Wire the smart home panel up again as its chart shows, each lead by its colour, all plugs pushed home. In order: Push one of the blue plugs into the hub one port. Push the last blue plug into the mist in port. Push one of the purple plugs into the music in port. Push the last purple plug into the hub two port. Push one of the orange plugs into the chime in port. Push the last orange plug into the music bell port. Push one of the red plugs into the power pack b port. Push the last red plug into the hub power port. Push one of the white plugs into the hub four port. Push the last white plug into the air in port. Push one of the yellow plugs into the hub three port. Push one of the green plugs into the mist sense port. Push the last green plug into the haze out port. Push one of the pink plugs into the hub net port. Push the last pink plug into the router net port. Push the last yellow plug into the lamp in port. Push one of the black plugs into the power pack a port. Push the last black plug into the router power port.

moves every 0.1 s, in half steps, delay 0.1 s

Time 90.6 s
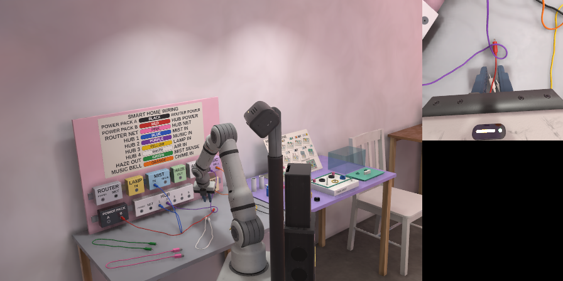C514 R485715750510590542597500477019e509602660

R506526506
hold
hold
hold
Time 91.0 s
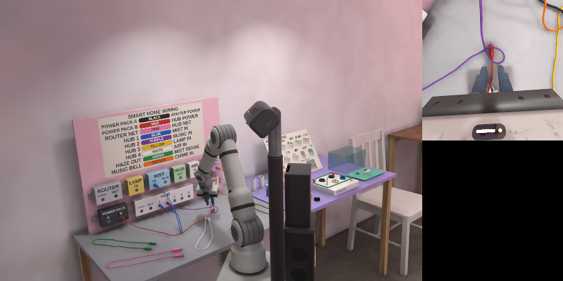C514 R486718750510590543597500477019e508604662

R500514498
R498528498
R498536498
R498536500
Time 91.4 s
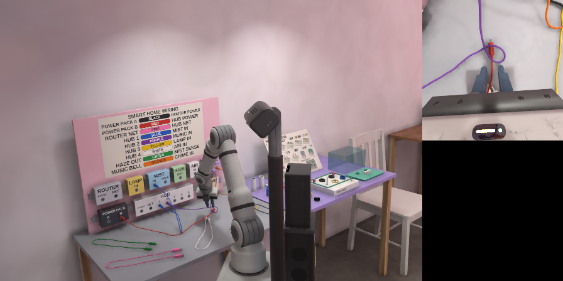C514 R486723750511590543597500477019e507605665

R500536498
R500534500
R500530500
R500526500
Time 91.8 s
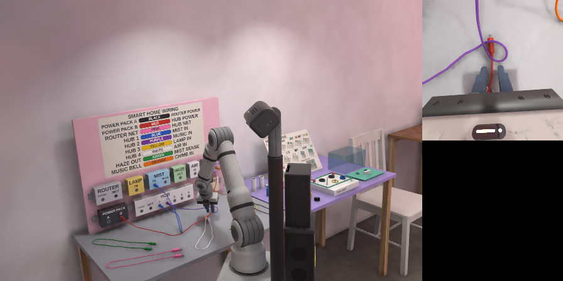C514 R486730750510590543597500477019e505608669

R500518498
R500510500
R503504510
R505500520
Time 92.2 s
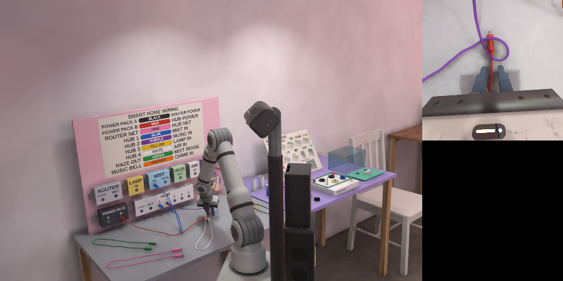C514 R486733751510590543597500477019e504609671

R506500524
R506500526
R506500526
R506500524
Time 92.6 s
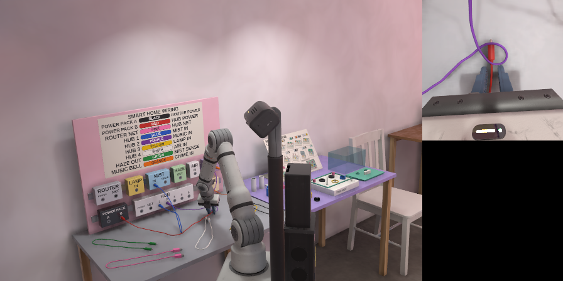C514 R487733756510590543597500477019e505611674

R506498524
R506498524
R506500526
R505502522
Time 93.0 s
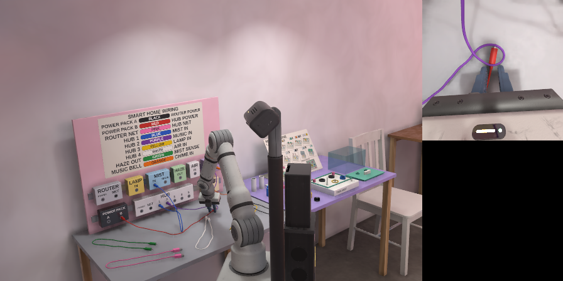C514 R488733761510590543597500477019e505613676

R505500514
R502500506
hold
R500500500500500500490
